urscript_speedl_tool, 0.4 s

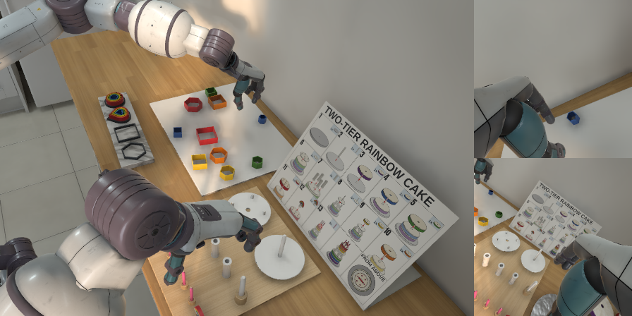R -14 583 352, 0 100 0, 84 0 54, 119, tips 21 -14 152, 30 130 154, 6 130 155. L 79 758 1039, 0 100 2, -78 2 -62, 23, tips 21 -27 153, 22 -88 155, 9 -54 92. Base. Camera 1711, 4 70 71, 100 -6 0

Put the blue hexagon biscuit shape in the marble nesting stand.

speedl(in_tool([0.000, 0.000, 0.000, 0.00, 0.00, 0.00]), a=5) # right
rq_move(0) # right
set_thumb([0.000, 0.000, 0.000]) # right
set_index([0.000, 0.000, 0.000]) # right
set_middle([0.000, 0.000, 0.000]) # right
speedl(in_tool([0.066, -0.097, 0.042, 0.00, 0.02, 0.40]), a=5) # left
rq_move(211) # left
set_thumb([-0.001, 0.001, 0.000]) # left
set_index([0.000, -0.003, 0.000]) # left
set_middle([0.000, 0.000, 0.002]) # left
set_base([0.000, 0.000, 0.000])
